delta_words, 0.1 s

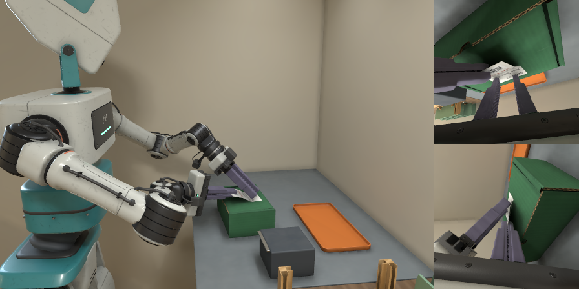R 39 439 1083, 78 24 58, -26 97 -5, 0. L 109 444 1098, 68 70 -19, 27 0 96, 28. Base. Camera 542, 0 25 97, 100 2 0

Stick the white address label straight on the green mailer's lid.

R right 0 open 14 L down 3 away 1 tipaway 0 open 1 B500500500
